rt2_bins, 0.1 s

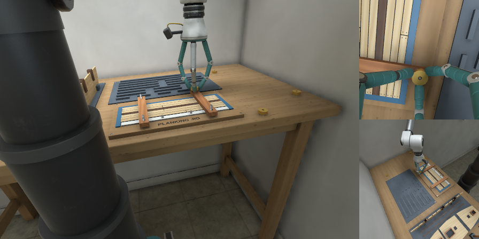R 323 -302 864, 0 0 -100, 94 -35 0, 20, tips 0 -16 199, 16 8 200, -14 8 199. Base. Camera -242 -130 1070, 86 -17 -49, -23 -97 -6

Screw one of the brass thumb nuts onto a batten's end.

0 128 128 128 128 128 85 248 128 128 128 128 128 128 128 128 128 128 128 128
